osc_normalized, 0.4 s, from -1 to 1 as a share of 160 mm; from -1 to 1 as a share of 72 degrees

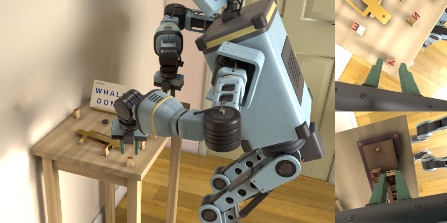R 334 20 59, 0 -18 -98, -100 1 0, 18. L 334 436 66, 10 -28 -96, -95 -31 -1, 34. Base. Camera -129 1587 863, 25 -85 -46, -95 -31 5

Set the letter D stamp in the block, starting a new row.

[-0.003, 0.003, -0.061, 0.000, 0.000, 0.000, 0.79, 0.000, 0.000, 0.000, 0.000, 0.000, 0.000, 0.39, 0.000, 0.000, 0.000]
